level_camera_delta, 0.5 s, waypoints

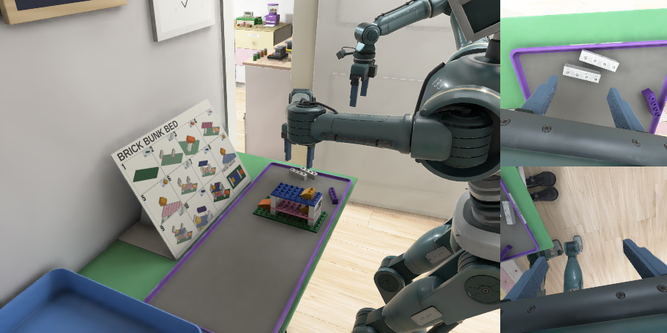R 363 445 1265, 0 100 0, 50 0 86, 110. L 151 603 1111, 2 100 0, 74 -1 -67, 73. Base. Camera 675, 0 49 87, 100 1 0

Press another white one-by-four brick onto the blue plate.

R500500499 L500519508500502500500 B500499500
